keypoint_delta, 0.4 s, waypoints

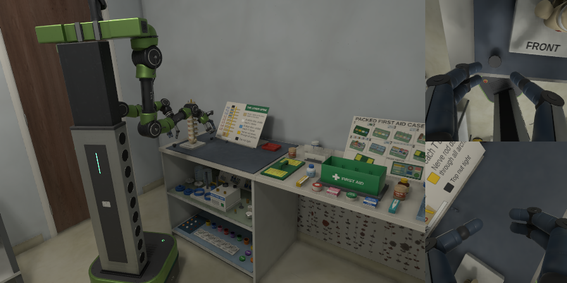R -19 550 1856, 58 81 1, -16 13 -98, 36, tips 0 -27 129, 12 26 130, -12 27 131. L -323 611 1987, 0 100 0, 75 0 -66, 43, tips 0 31 145, 12 -30 146, -12 -30 147. Base. Camera 1507, -2 32 95, 100 6 0

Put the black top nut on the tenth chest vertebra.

R500500500501499504499501496t500500500i500500500m500500500 L500563501500499499500499499t500500500i500500500m500500500 B500500500
